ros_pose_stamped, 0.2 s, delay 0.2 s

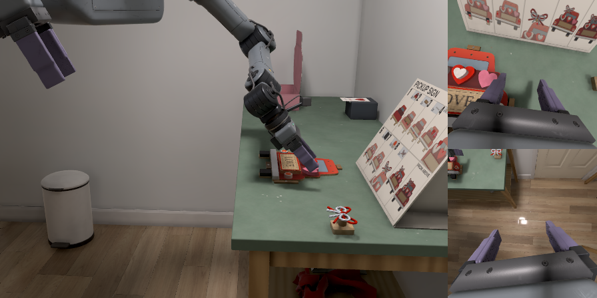R 353 -401 361, 32 30 -90, 70 -71 1, 94. L 486 238 71, 57 32 -76, 49 -87 -1, 66. Camera 953 -817 456, -55 78 -30, 82 58 0
right_pose: {position: {x: 0.3527, y: -0.4006, z: 0.3611}, orientation: {x: -0.901, y: -0.372, z: -0.209, w: 0.079}}
right_gripper: {position: 0.0940}
left_pose: {position: {x: 0.4858, y: 0.2379, z: 0.0706}, orientation: {x: -0.907, y: -0.237, z: -0.336, w: 0.091}}
left_gripper: {position: 0.0664}

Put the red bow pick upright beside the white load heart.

right_pose: {position: {x: 0.3527, y: -0.4006, z: 0.3612}, orientation: {x: -0.900, y: -0.373, z: -0.210, w: 0.080}}
left_pose: {position: {x: 0.5528, y: 0.1629, z: 0.0712}, orientation: {x: -0.902, y: -0.245, z: -0.342, w: 0.093}}
left_gripper: {position: 0.0784}
